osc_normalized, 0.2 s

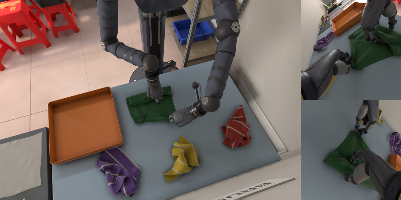R 395 -129 25, -32 0 -95, 95 -1 -32, 44, tips 15 16 124, 23 75 125, 6 75 125, -10 43 57, -22 41 52. L 561 -71 21, -13 0 -99, -1 100 0, 0, tips 19 -53 122, 23 -69 125, 6 -55 124, -10 -43 56, -22 -42 50. Base. Camera 829 -262 847, -44 10 -89, 28 96 -3

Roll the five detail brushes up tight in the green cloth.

[0.000, 0.000, 0.000, 0.000, 0.000, 0.000, 0.40, 0.000, -0.028, 0.005, 0.004, 0.011, 0.004, 0.002, 0.009, -0.001, 0.000, -0.002, 0.011, -0.002, 0.004, 0.008, 0.000, 0.000, 0.000, 0.000, 0.000, 0.000, 1.00, 0.000, 0.000, 0.000, 0.000, 0.000, 0.000, 0.000, 0.000, 0.000, 0.000, 0.000, 0.000, 0.000, 0.000, 0.000, 0.000, 0.000, 0.000]
